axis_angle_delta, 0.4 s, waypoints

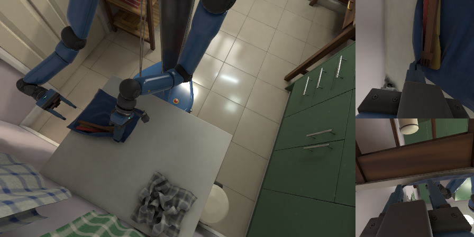R 579 -220 759, 9 99 -11, -100 9 -1, 59. L 576 70 824, 71 0 -71, -71 0 -71, 3. Base. Camera 606 305 1521, -30 -6 -95, -44 89 8

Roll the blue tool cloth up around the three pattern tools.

right position: 0.2 0.9 1.4; rotation: 0.38 0.92 0.04 16.4
left gripper: 0.0
base: 0.0 0.0 0.0
